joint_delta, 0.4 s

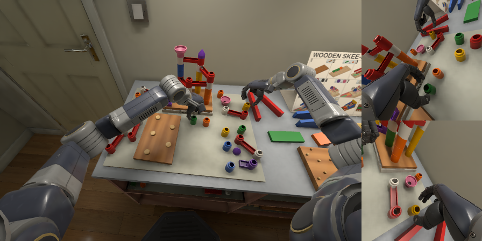R joints 54 72 -71 56 85 -64 -36, 625 -373 897, 0 0 -100, 86 50 0, 42, tips 15 18 124, 24 75 125, 7 75 125, -10 40 66, -22 39 60. L joints 7 64 -68 74 49 -66 15, 550 -88 896, 0 0 -100, -71 71 0, 42, tips 15 -18 124, 24 -75 125, 6 -75 125, -10 -41 66, -22 -39 59. Torso joints 552. Base. Camera 110 -6 1407, 62 -3 -78, -5 -100 0

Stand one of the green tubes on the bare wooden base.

R500499500499500501499501t500499500i500500500m500500500r499500500l500500500 L506476479490485539499501t500501500i500500500m500500500r500500500l500500500 T501
